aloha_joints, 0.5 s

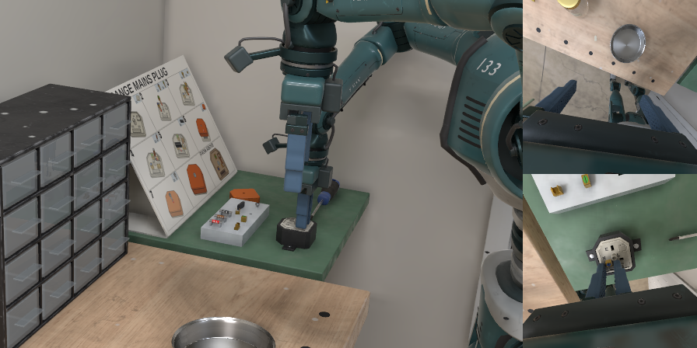R joints 95 59 -124 116 -102 62 -110, 375 -270 51, 0 0 -100, -18 -98 0, 15. L joints -20 131 34 118 127 -79 44, 364 262 341, 0 0 -100, 0 -100 0, 110. Torso joints 506. Base. Camera 304 1292 694, 10 -94 -34, -99 -13 7
[-0.356, 2.284, 0.602, 2.058, 2.221, -1.383, 0.767, 1.00, 1.655, 1.029, -2.172, 2.031, -1.788, 1.079, -1.913, 0.13, 0.506, 0.000, 0.000, 0.000]

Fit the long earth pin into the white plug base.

[-0.356, 2.284, 0.602, 2.058, 2.221, -1.383, 0.767, 1.00, 1.674, 1.041, -2.164, 2.040, -1.771, 1.097, -1.923, 0.13, 0.506, 0.000, 0.000, 0.000]
